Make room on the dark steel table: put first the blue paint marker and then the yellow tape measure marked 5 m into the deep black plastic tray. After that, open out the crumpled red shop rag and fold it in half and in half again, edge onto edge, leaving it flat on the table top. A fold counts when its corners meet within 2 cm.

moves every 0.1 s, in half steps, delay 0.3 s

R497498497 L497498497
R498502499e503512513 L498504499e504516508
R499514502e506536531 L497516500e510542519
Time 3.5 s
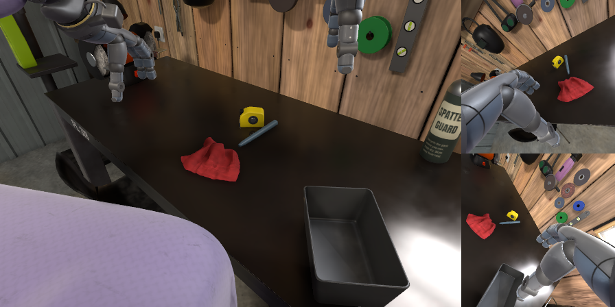C537 R532522340500600500526500597083t517489604i526592607m507592607e569517268 L453543372500600500475500403083t517511604i526408607m507408607e373517355

R499532504e509560543 L499532502e516566528
R499544504e511574547 L500544503e518580532
R498550499e512578546 L499550502500500500500e518584532
R498550496e510572539 L497552497e514578530
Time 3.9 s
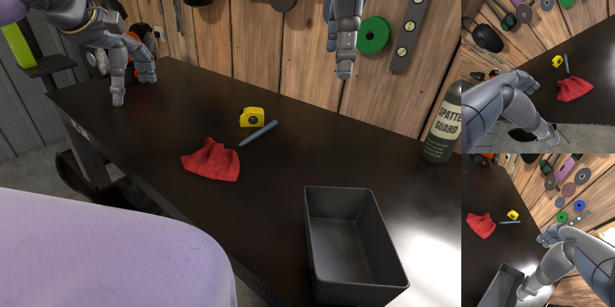C537 R532525340499600500526500597083t517489604i526592607m507592607e570521270 L453546372500600499476499403083t517511604i526408607m507408607e374520357

R497546497e508564535 L498548496e514570527
R497538497498500499500e504552529 L497538497e514558521
R497534497e503548528 L497532497e512552520
R497536497e503554531 L497536497e514558521
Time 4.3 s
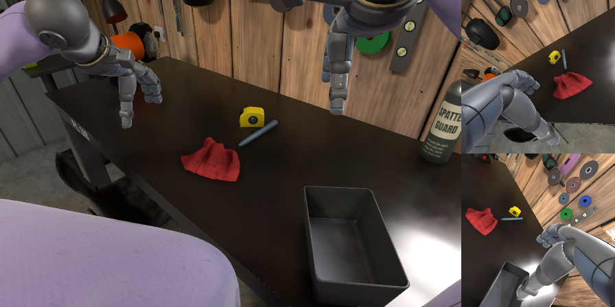C537 R533538341499600500526500597083t517489604i526592607m507592607e573540281 L454559373500600499476499403083t517511604i526408607m507408607e378541365

R497538497e506554528 L497538497e515560523
R497536495e506544515 L498536496e510548519
R496528492e504536511 L498528493e506534515
R496516492502500501500e502526510 L495516493e504522511
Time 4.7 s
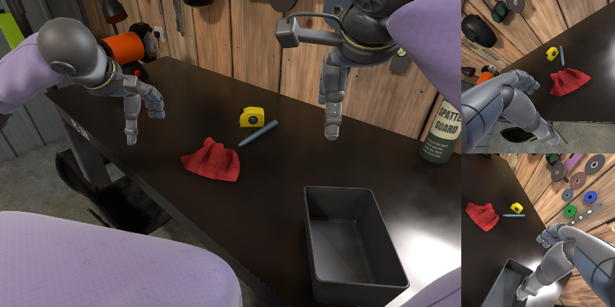C537 R533546341500600499526501597083t517489604i526592607m507592607e573549285 L453567373500600499476499403083t517511604i526408607m507408607e380550369

R497502495 L497502495
R497494495
hold
hold
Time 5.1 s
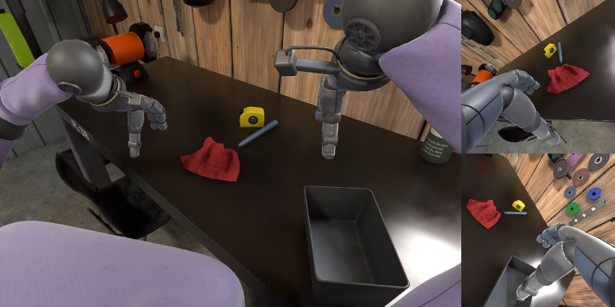C537 R532551340499600500526500597083t517489604i526592607m507592607e574557288 L453572372500600499476499403083t517511604i526408607m507408607e382558372

hold
E500519
hold
hold
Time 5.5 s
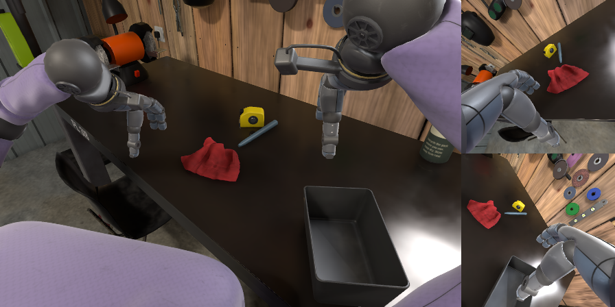C537 R532551340499600500526500597083t517489604i526592607m507592607e574556288 L453572372500600499476499403083t517511604i526408607m507408607e382558372

hold
hold
hold
hold
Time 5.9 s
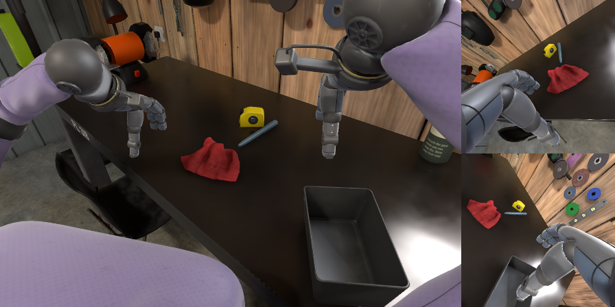C537 R532551340499600500526500597083t517489604i526592607m507592607e574556288 L453572372500600499476499403083t517511604i526408607m507408607e382558372

R496500502498498499500
R490502510496494499500
R485504519492488504500
R482508529488482506500e492498519
R476514539485478506500e488494524
R471518548482474509500e484496536
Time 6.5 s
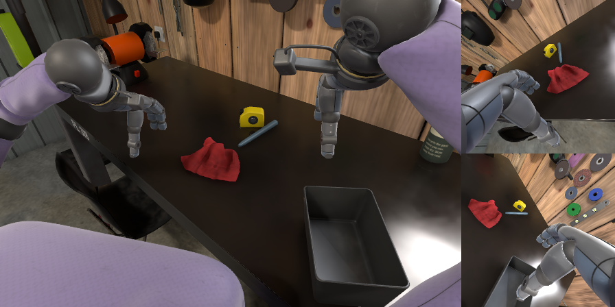C537 R531551341499600497523503597083t517489604i526592607m507592607e573556290 L453572372500600499476499403083t517511604i526408607m507408607e382558372

R467522556483470512500e480498543
R464528563481468513500e477496544
R462532569483468515500e474498548
R461538577486470517500e470500553
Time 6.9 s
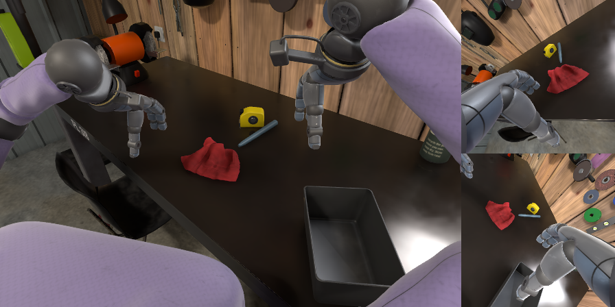C537 R526555351494599484504516599083t517489604i526592607m507592607e570555297 L453572372500600499476499403083t517511604i526408607m507408607e382558372

R462546582488472518500e467502553
R465550587490474518500e463504555
R468554590496476517500e460508555
R472560591500480516500e456510554
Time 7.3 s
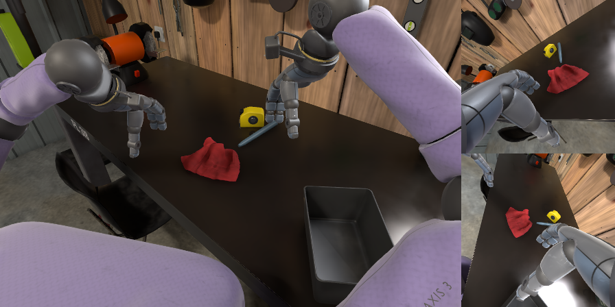C537 R519562364489595472482526595083t517489604i526592607m507592607e566555304 L453572372500600499476499403083t517511604i526408607m507408607e382558372

R478566593504484514500e457514556
R485564591510488510500e454514550
R492560586516492505500e454514547
R499560584519494502500e452516543
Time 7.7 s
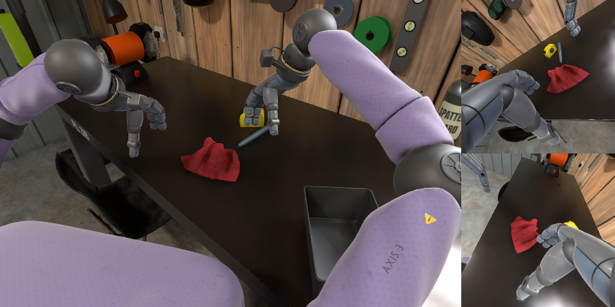C537 R512575384483592465461527588083t517489604i526592607m507592607e557556316 L453572372500600499476499403083t517511604i526408607m507408607e382558372

R505556579520496498500e450516542
R510550573523498493500e454518540
R514540565524498489500e457518534
R516530557523498488500e457518527
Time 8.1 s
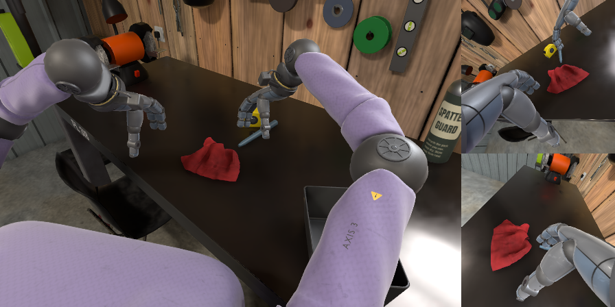C537 R511589404481594472454516587083t517489604i526592607m507592607e547558326 L453572372500600499476499403083t517511604i526408607m507408607e382558372

R515526551523498488500e462518528
R514516543520498488500e464516519
R513510531517498488500e468516520
R511504524513500490500e472516516
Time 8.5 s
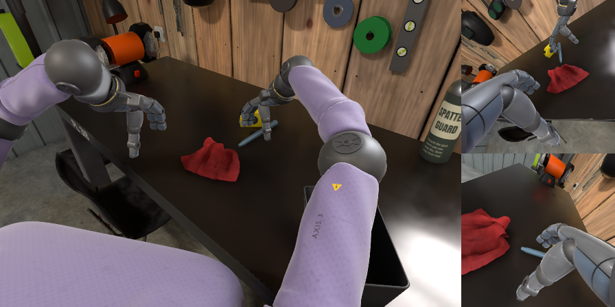C537 R515600421489599489452504588083t517489604i526592607m507592607e537562333 L453572372500600499476499403083t517511604i526408607m507408607e382558372

R507502516511500493500e480514512
R502502507507500495500
R500498500
hold
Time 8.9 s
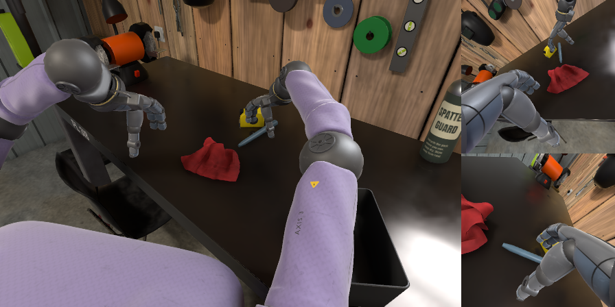C537 R518602429497600501452498588083t517489604i526592607m507592607e533563336 L453572372500600499476499403083t517511604i526408607m507408607e382558372

hold
hold
hold
R499496492
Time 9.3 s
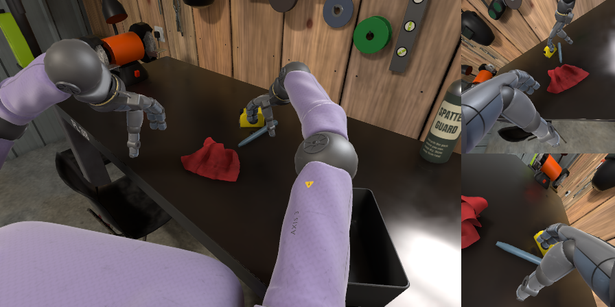C537 R518603430498600503451497587083t517489604i526592607m507592607e532564336 L453572372500600499476499403083t517511604i526408607m507408607e382558372

R499496489
R498496490
R498496493
hold
hold
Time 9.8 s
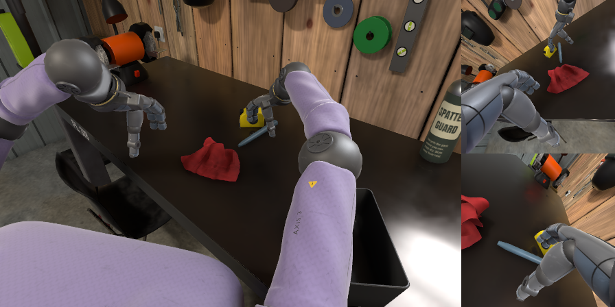C537 R518603429498600503452497587083t517489604i526592607m507592607e534563335 L453572372500600499476499403083t517511604i526408607m507408607e382558372

hold
E501500
E502500
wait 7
R498518499500496500500
R497536503500494500500
R498544506500494500500
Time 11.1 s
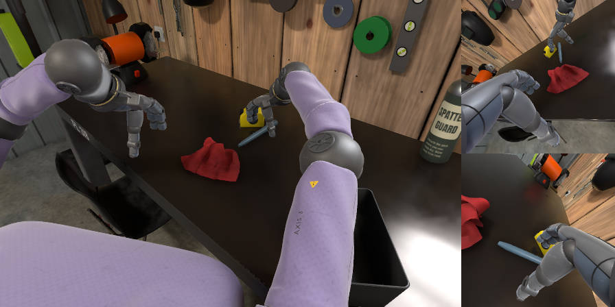C537 R518602429498600503452497587083t517489604i526592607m507592607e534563335 L453572372500600499476499403083t517511604i526408607m507408607e382558372

R499534504503494500500
R498520499
R499504494
hold
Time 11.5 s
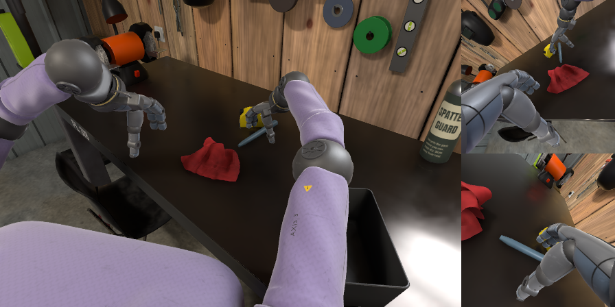C537 R518610431498600503448497585083t517489604i526592607m507592607e532568337 L453572372500600499476499403083t517511604i526408607m507408607e382558372

hold
hold
R498502496
R498506496
R498508493
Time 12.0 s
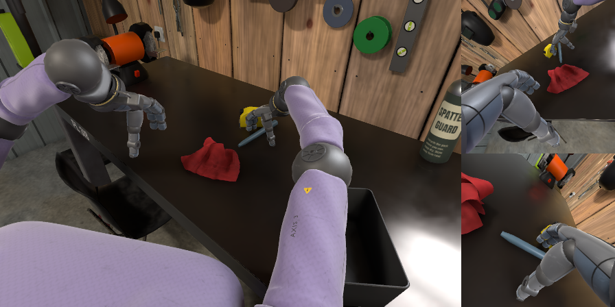C537 R519612431498600503447496585083t517489604i526592607m507592607e532570338 L453572372500600499476499403083t517511604i526408607m507408607e382558372

R498508493
R498506493
R498508493
R499498494
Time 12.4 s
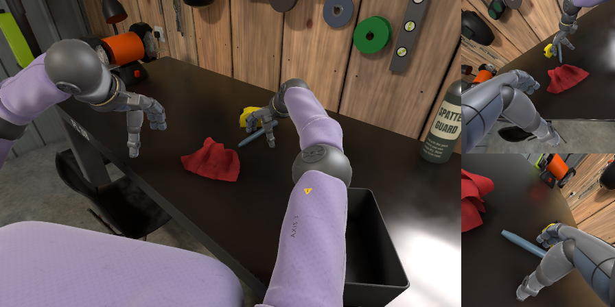C537 R518614432498600504447496585083t517489604i526592607m507592607e532571338 L453572372500600499476499403083t517511604i526408607m507408607e382558372

hold
Rt501500500
hold
hold
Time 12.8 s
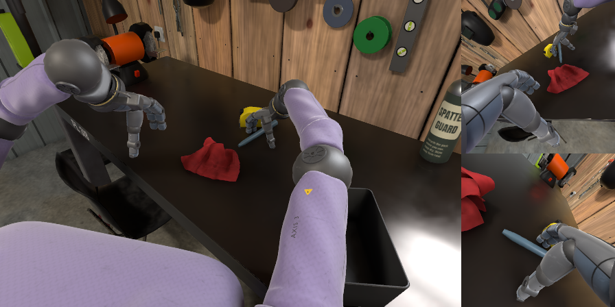C537 R518614432498600503447496585083t516489604i526592607m507592607e532571338 L453572372500600499476499403083t517511604i526408607m507408607e382558372

hold
Rt500508502i500495500m500495500
Rt500517502i500488500m500488500
Ri500488500m500488500
Rt500514501i500488500m500488500
Rt500512500i500488500m500488500
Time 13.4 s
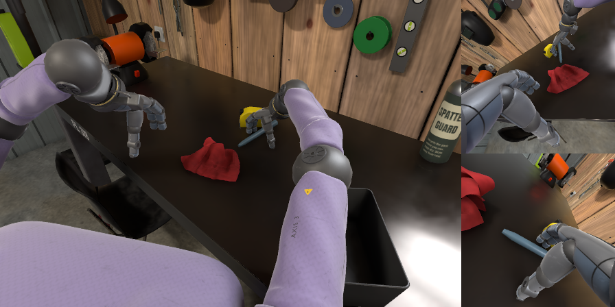C537 R519614431498600503447496585083t517491605i526589607m507589607e532571338 L453572372500600499476499403083t517511604i526408607m507408607e382558372

Rt500502500i500499500m500499500
Rt501512500i500494500m500497500
Rt501523498i500487498m500494499
Rt502531496i500480496m500489499
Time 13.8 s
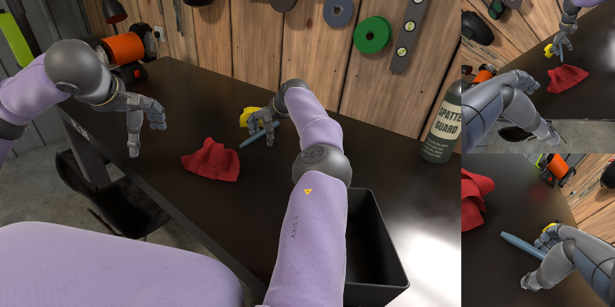C537 R519613431498600503447497585056t516503606i526574607m507574607e532571338 L453572372500600499476499403083t517511604i526408607m507408607e382558372

Rt502528495i500482496m500490499
Rt500492501i500503501m500503501
Rt499480503
Rt498475503m500509502
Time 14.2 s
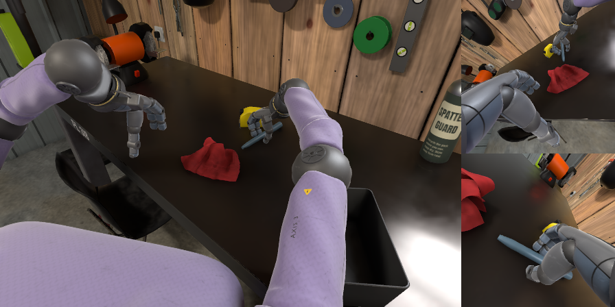C537 R519614431498600503447497585018t518528603i526562605m507562605e532571338 L453572372500600499476499403083t517511604i526408607m507408607e382558372

Rt498480500m500503500
Rt499485500
Rt499490499
hold
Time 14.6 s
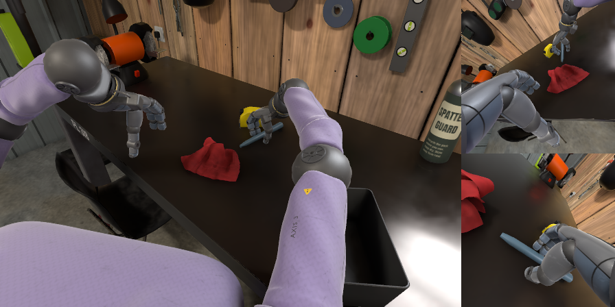C537 R518613432498600504447496585043t517510606i526569607m507569607e532571338 L453572372500600499476499403083t517511604i526408607m507408607e382558372

Rt500497500
Rt500499500
Rt500502500
Rt500503500
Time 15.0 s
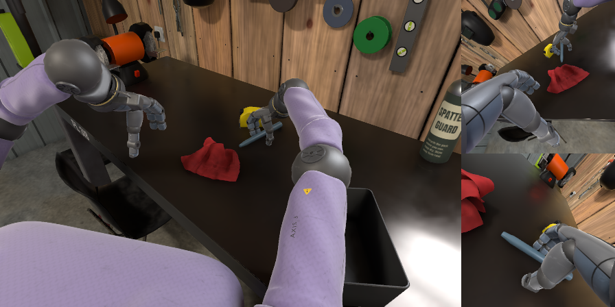C537 R518613431498600503447496585050t516503605i526569607m507569607e532571338 L453572372500600499476499403083t517511604i526408607m507408607e382558372

Rt500505500
Rt500506501
Ri500496500m500496500
Rt500507500i500495500m500495500
Rt500506500i500495500m500495500
Rt500505500i500495500m500495500
Rt500506500i500495500m500495500
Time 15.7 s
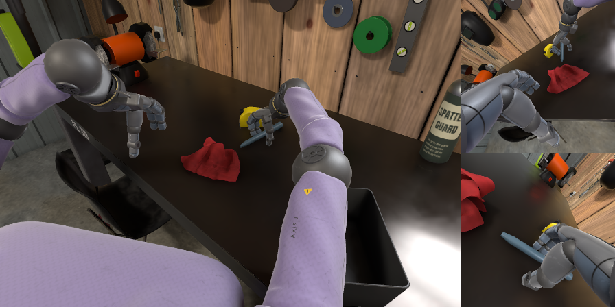C537 R519613431498600503447497585045t517505606i526566607m507566607e532571338 L453572372500600499476499403083t517511604i526408607m507408607e382558372

Ri500495500m500495500
Rt500506500i500495500m500495500
Rt500506500i500495500m500495500
Rt500507500i500495500m500495500
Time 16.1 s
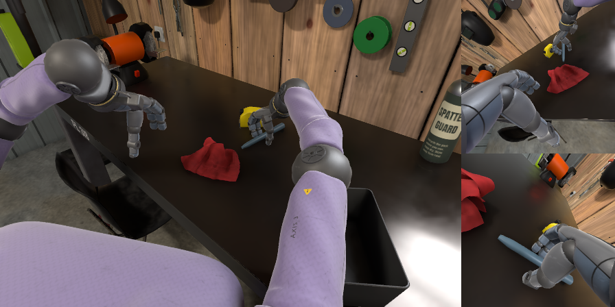C537 R519613431498600503447497585038t517508606i526561607m507561607e532571338 L453572372500600499476499403083t517511604i526408607m507408607e382558372

Rt500507500i500495500m500495500
Rt500507500i500495500m500495500
Rt500507500i500495500m500495500
Rt500508500i500495500m500495500
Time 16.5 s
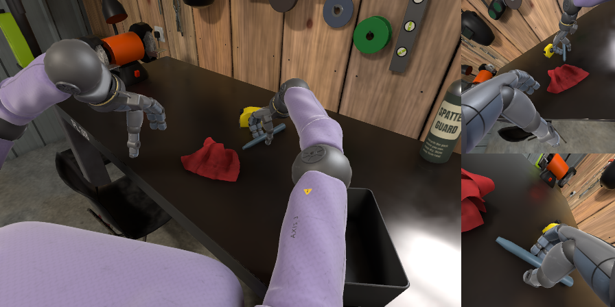C537 R519613431498600503447497585029t517510606i526555607m507555607e532571338 L453572372500600499476499403083t517511604i526408607m507408607e382558372

Rt500508500i500495500m500495500
Rt500509500i500495500m500495500
Rt500509500i500496500m500496500
Rt500507499i500498499m500499499
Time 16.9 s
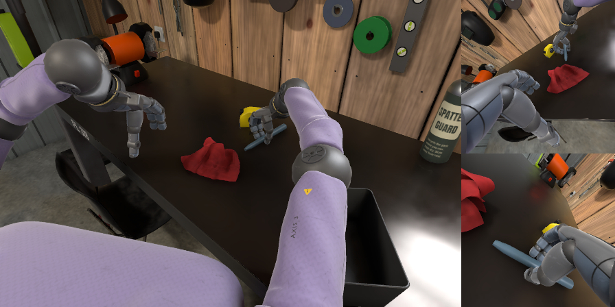C537 R519613431498600503447497585020t517514606i526549607m507549607e532571338 L453572372500600499476499403083t517511604i526408607m507408607e382558372

Rt501516496i500492495m500496497
Rt502525493i500487492m500493496
Rt502528490i500484490m500491495
Rt502527491i500485491
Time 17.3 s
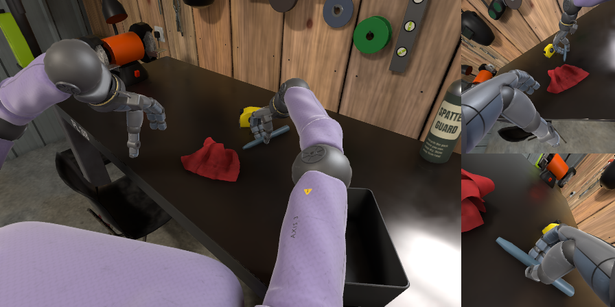C537 R519613431498600503447496585014t517517606i526546607m507546607e532571338 L453572372500600499476499403083t517511604i526408607m507408607e382558372

Rt502528491i500483491m500490496
hold
hold
hold
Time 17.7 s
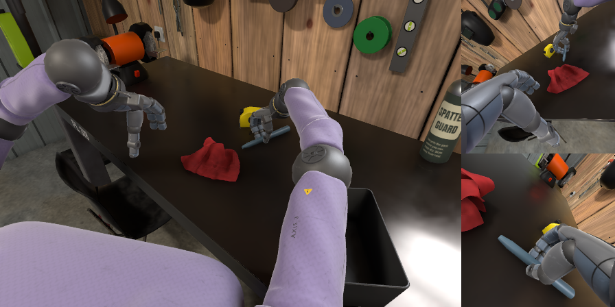C537 R519613431498600503447496585010t517520606i526546606m507546606e532571338 L453572372500600499476499403083t517511604i526408607m507408607e382558372

R497484482500496500500
R494460466499490502500
R495430452502484501500
R493416442503480503500
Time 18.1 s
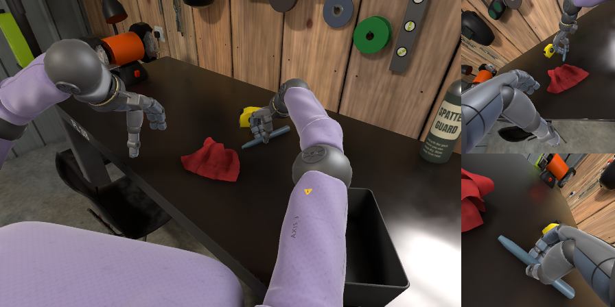C537 R518613430498600503446497584010t517520606i526545607m507545607e534569337 L453572372500600499476499403083t517511604i526408607m507408607e382558372

R494410438503480503500e535450464
R495412434500478503500
R500422425500476503500
R508436415500476503500
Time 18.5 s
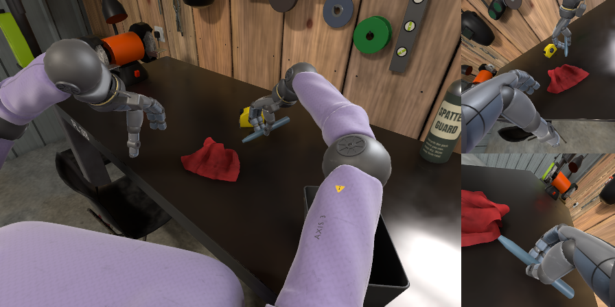C537 R517596420496600504436494576010t517520606i526545607m507545607e543559329 L453572372500600499476499403083t517511604i526408607m507408607e382558372

R518456406502476501500
R524474398502476501500e562492432
R528490396500478503500
R528496396500478503500
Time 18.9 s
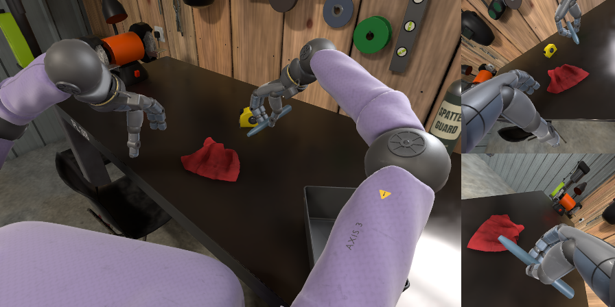C537 R518584405494600504425493565010t517520606i526545607m507545607e551553320 L453572372500600499476499403083t517511604i526408607m507408607e382558372

R530500398500478503500
R530500398500478503500e546520429
R528500396500478503500e539518431
R528500396500478503500
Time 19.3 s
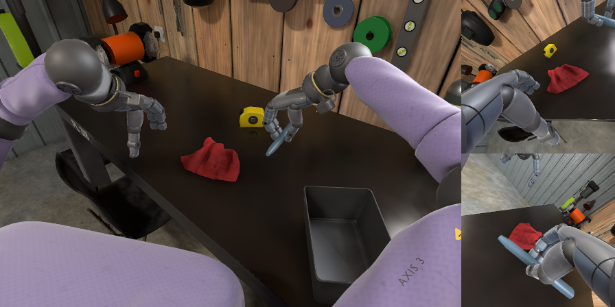C537 R525582380491600504414490550010t517520606i526545607m507545607e568555300 L453572372500600499476499403083t517511604i526408607m507408607e382558372

R530498398502480501500
R531500396500480500500
R530500398499478502500
R529498399500478503500
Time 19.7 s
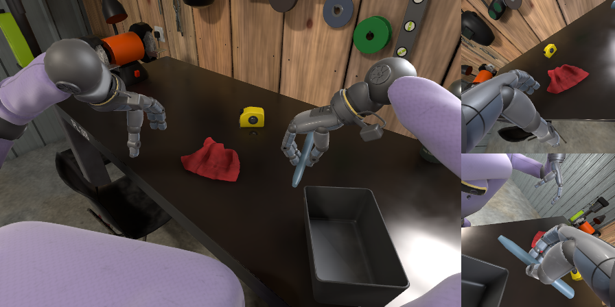C537 R532582358489599504407488535010t517520606i526545607m507545607e577561283 L453572372500600499476499403083t517511604i526408607m507408607e382558372

R529498402500478503500
R525498409500480500500t501527491i500483490m500489495
R519498430500486500500
R511498452499490502500
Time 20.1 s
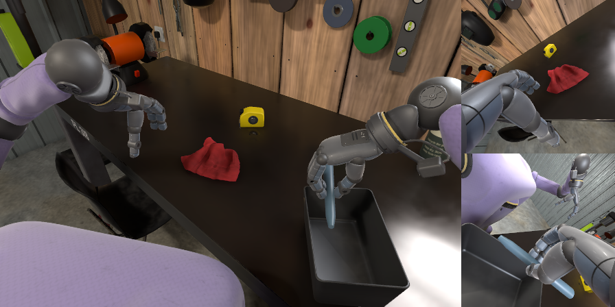C537 R539582336487599503403486520010t517520606i526545607m507545607e581570268 L453572372500600499476499403083t517511604i526408607m507408607e382558372

R503498477
hold
R498496499
hold
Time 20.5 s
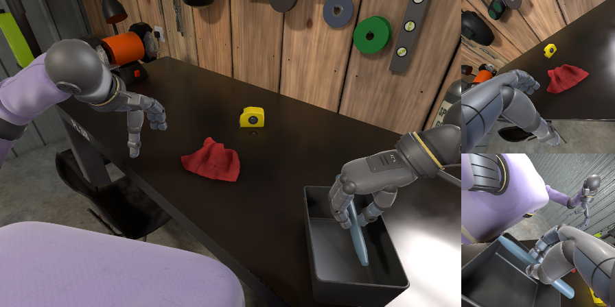C537 R542583325486599501402486512010t517520606i526545607m507545607e582574261 L453572372500600499476499403083t517511604i526408607m507408607e382558372

R497500500
R495518503501506498500
R495540506500514497500
R496558507500520497500
R496566507500524497500
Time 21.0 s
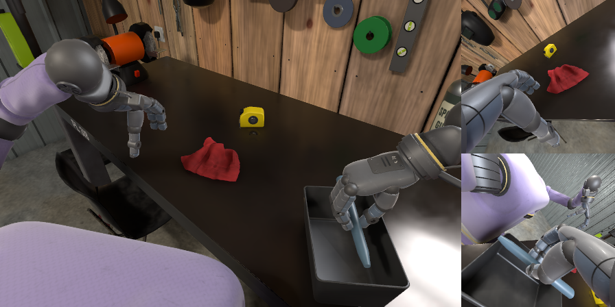C537 R542585325486599502402486514010t517520606i526545607m507545607e582575260 L453572372500600499476499403083t517511604i526408607m507408607e382558372

R496564505500524497500
R497560500500522497500
R498550499501518496500
R497536497500512497500
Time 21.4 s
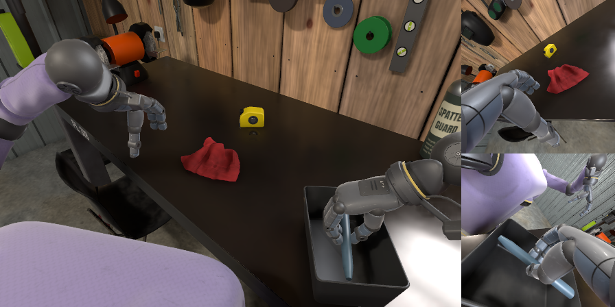C537 R542597327488599503405488528010t517520606i526545607m507545607e582579256 L453572372500600499476499403083t517511604i526408607m507408607e382558372

R497518497500506500500
hold
R498498499
R498496499501500498500
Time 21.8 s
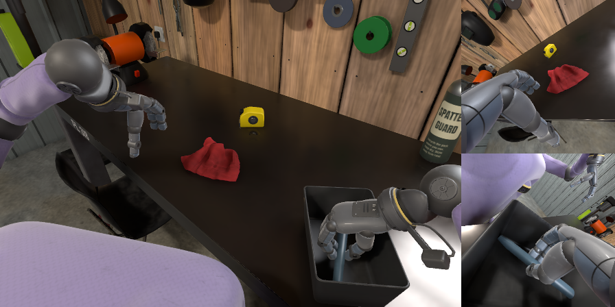C537 R541607327490599504409490539010t517520606i526545607m507545607e581584250 L453572372500600499476499403083t517511604i526408607m507408607e382558372

hold
hold
R497502500
R497506500t500527491m500489494
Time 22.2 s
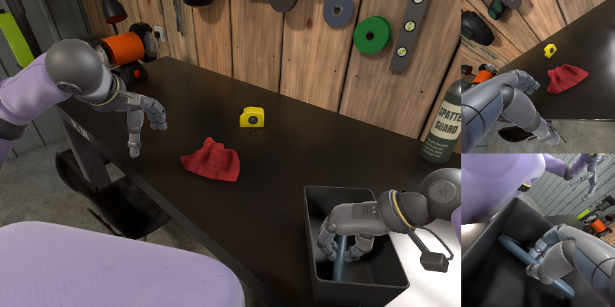C537 R542607327491599504409490539010t517520606i526545607m507545607e581584250 L453572372500600499476499403083t517511604i526408607m507408607e382558372

R497508497
R497508497
R498508499
R498508499
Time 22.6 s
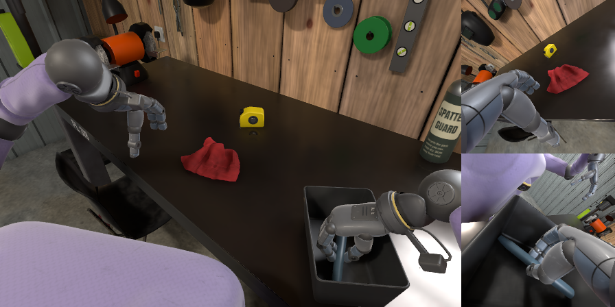C537 R542609327491599504409490539010t517520606i526545607m507545607e581584249 L453572372500600499476499403083t517511604i526408607m507408607e382558372

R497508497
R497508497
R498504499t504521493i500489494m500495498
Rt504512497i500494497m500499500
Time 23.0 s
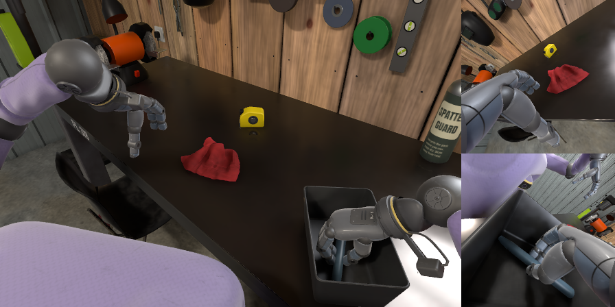C537 R542610327490599505409489539003t515524605i526542605m507542605e581584249 L453572372500600499476499403083t517511604i526408607m507408607e382558372

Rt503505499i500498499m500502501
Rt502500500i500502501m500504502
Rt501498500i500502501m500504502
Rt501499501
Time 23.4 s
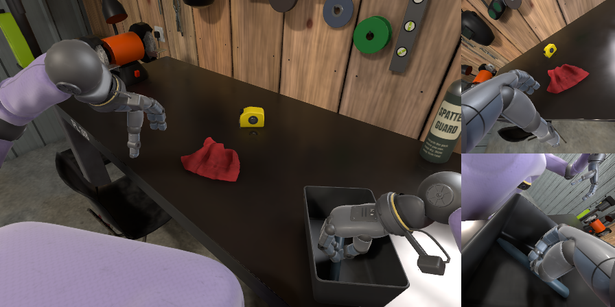C537 R542609327491599505409490539000t516530603i526539603m507539603e581584249 L453572372500600499476499403083t517511604i526408607m507408607e382558372

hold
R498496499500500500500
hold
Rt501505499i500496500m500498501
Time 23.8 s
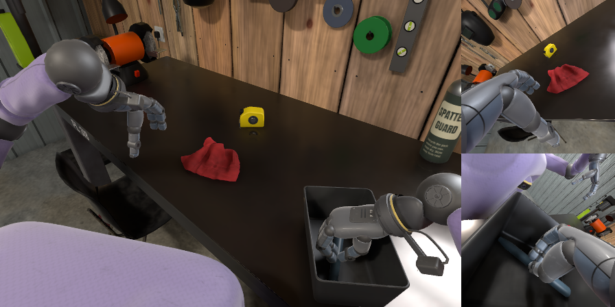C537 R541610327491599505409490539003t517525605i526543605m507543605e581584249 L453572372500600499476499403083t517511604i526408607m507408607e382558372

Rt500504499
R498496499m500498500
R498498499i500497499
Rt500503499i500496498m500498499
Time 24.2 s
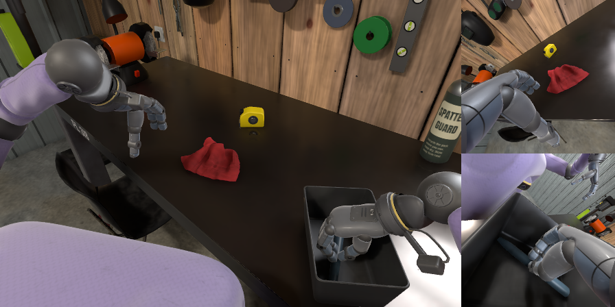C537 R541609327491599505409489539000t517528605i526542606m507542606e581584249 L453572372500600499476499403083t517511604i526408607m507408607e382558372

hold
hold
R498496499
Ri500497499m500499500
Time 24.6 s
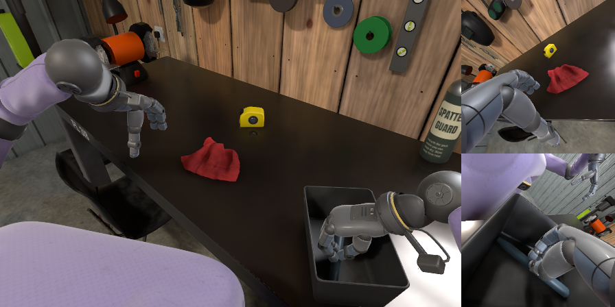C537 R542609328491599505409489539000t517529604i526541606m507541606e581584250 L453572372500600499476499403083t517511604i526408607m507408607e382558372

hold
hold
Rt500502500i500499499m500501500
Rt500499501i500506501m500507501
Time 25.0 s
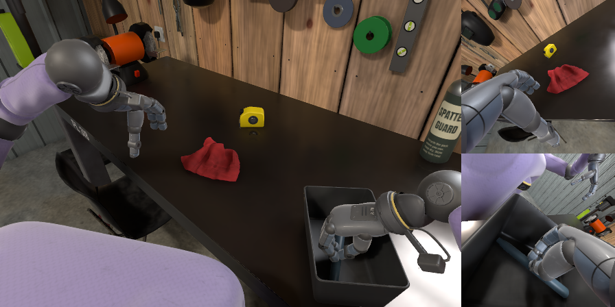C537 R542609328491599505409490539000t517529604i526540605m507540605e581584250 L453572372500600499476499403083t517511604i526408607m507408607e382558372

Rt500494501i500515501m500512501
Rt500492501i500516501m500514501
Rt500492501i500514500m500511500
Rt500494501i500508500m500508500
